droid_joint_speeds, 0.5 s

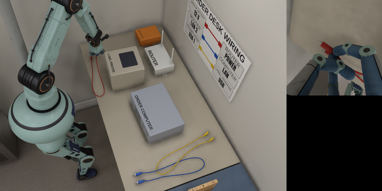R joints -38 37 122 84 12 51, 311 350 52, 3 37 -93, -8 -93 -37, 14, tips 0 28 101, 8 1 135, -8 1 135. Torso joints 303. Base. Camera 186 -856 1308, 19 52 -83, 94 -34 1

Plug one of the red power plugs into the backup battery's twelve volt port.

[0.03, -0.03, -0.03, -0.29, 0.07, -0.53, 1.00, 0.000, 0.000, 0.000, 0.000, 0.000, 0.000, 0.000, 0.000, 0.000, 0.000, 0.000, 0.000, 0.000]
